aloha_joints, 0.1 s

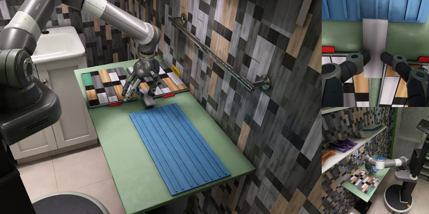R joints -44 68 -69 108 51 78 126, 574 -50 64, -2 1 -100, -91 40 2, 17, tips 0 -21 176, 30 108 170, 0 19 178, -30 94 176. Torso joints 824. Base. Camera -162 -827 818, 58 53 -62, 70 -72 3
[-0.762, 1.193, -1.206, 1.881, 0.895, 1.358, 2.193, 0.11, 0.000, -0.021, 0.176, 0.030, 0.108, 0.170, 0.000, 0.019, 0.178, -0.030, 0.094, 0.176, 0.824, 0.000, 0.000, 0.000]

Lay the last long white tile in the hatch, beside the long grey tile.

[-0.878, 1.183, -1.211, 1.929, 0.903, 1.357, 2.264, 0.01, 0.000, -0.009, 0.171, 0.030, 0.108, 0.170, 0.000, 0.000, 0.170, -0.030, 0.094, 0.176, 0.824, 0.000, 0.000, 0.000]
